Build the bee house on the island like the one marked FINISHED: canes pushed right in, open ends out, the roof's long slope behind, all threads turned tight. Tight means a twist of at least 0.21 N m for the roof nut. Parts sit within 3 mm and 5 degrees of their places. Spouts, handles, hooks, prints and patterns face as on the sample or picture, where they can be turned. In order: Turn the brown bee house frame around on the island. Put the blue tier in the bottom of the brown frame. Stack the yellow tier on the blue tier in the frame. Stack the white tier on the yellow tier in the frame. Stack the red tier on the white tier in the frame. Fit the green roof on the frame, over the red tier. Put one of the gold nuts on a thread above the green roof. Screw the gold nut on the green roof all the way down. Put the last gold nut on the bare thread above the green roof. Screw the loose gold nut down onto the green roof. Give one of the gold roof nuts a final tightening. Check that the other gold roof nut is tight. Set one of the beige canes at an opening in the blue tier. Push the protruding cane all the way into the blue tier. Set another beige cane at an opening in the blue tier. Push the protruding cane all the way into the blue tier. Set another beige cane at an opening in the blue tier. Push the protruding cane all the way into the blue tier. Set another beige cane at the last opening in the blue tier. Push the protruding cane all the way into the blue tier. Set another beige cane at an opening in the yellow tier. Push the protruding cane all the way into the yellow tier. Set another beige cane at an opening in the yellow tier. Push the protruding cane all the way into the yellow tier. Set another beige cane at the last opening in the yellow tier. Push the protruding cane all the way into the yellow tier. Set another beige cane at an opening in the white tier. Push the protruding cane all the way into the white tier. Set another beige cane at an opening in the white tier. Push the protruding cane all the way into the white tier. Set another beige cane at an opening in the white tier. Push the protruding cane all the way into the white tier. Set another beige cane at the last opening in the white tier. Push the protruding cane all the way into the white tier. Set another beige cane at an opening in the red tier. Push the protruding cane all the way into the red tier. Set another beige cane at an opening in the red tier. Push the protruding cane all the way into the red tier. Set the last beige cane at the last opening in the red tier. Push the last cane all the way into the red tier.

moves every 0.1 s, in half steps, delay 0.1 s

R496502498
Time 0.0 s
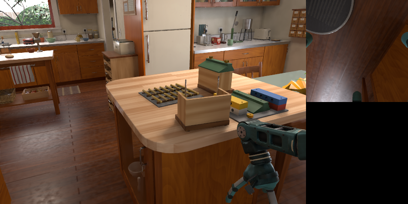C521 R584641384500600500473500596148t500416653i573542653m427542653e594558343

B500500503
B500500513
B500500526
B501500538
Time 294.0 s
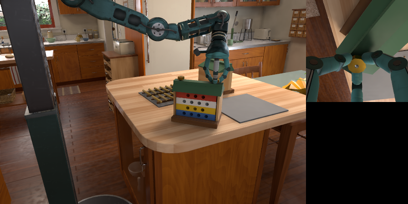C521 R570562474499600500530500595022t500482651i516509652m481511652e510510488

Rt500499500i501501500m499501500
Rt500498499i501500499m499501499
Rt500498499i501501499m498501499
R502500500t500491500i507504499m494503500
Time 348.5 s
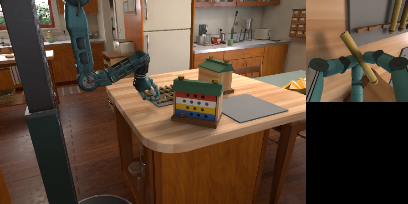C521 R506600516556580521582442501009t500491649i517510652m492504649e429560482

R501496400458448478500t500506497i483490491
R503494398452448485500
R505494396450450491500
R513494396450450497500
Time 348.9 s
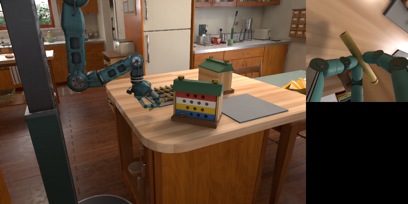C521 R507599494558579518564442549008t500492649i517510652m492504649e422559482

R523496398450450503500
R541498402450452507500
R561498405450452511500
R583498415454452512500
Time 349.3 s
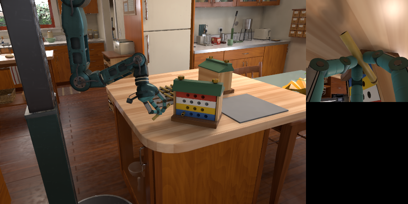C521 R514598472549587508540469586008t500492649i517510652m492504649e430560483

R599500427458454512500
R595508449462456514500
R582516471466458514500
R564520497474464510500
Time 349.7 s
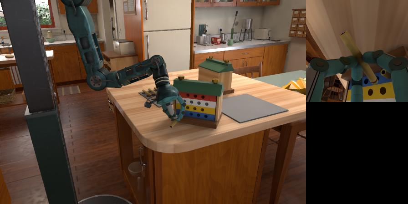C521 R533600460538593498510498599008t500492649i517510652m492504649e448558483

R546518516480472508500
R528510522488482504500
R516504518
hold
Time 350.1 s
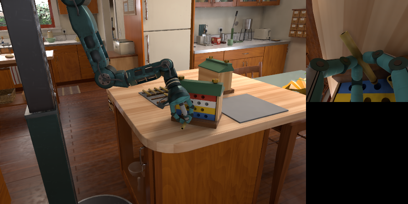C521 R539603463534594494496508600008t500492649i517510652m492504649e453557484

R502500502500500500500
R500500500
hold
R502500502
R504498510498502500500
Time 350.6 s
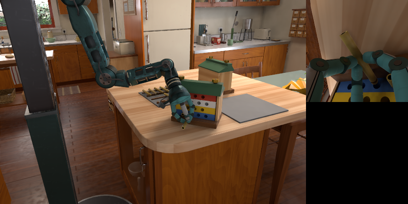C521 R540603464534594494496508600008t500492649i517510652m492504649e454557484

R508496518496502500500
R510496518
R508498514
hold
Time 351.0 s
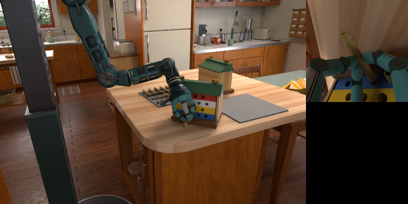C521 R541602466534594492497510599008t500492649i517510652m493504649e455556485

R504500506
hold
hold
hold
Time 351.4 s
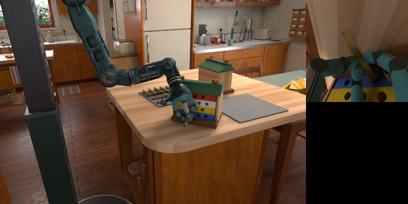C521 R541602467534594492497510599008t500492649i517510652m493504649e456556485

Rt500499500i489493494m503498498
R500498502t500490502i498499498m493504502
Rt500483504i505503500m486508504
Rt500483503i506503500m484509504
Rt500489502i506504501m486508503
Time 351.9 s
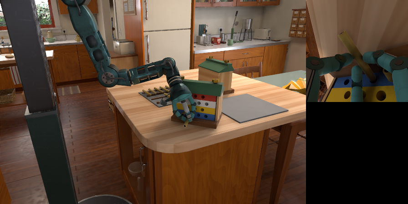C521 R541602467534594492497510599026t500477652i520511652m485509651e455556485

Rt500496500i503502500m487507502
R506498504m489506501
Rt500501500m491505501
R506498504m492505501
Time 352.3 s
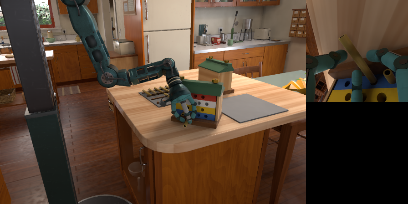C521 R541603466534594492497509600036t500473652i523513652m478513652e455557485

R502498496
R488506470504496498500
R473516442510492496500
R459520422510492494500m503498500
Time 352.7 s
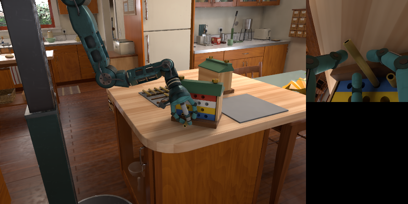C521 R538604461536593497494505600041t500474652i523513652m471517653e451558483

R455518418506494496500m506497499
R461514436498498500500m506496499
R468508462494500502500
R474504490494502502500
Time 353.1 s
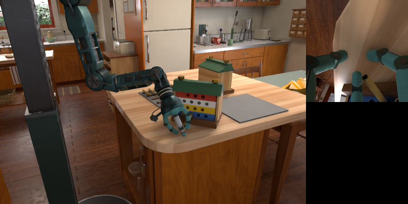C521 R530607447537593499492504600037t500474653i523513652m476514652e443559481

R480500506
R488500508
hold
hold
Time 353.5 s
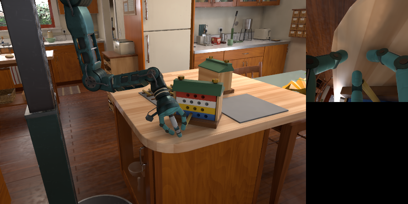C521 R527607447537593497492506600036t500474653i523513652m477513652e440559481

hold
hold
hold
R500500502
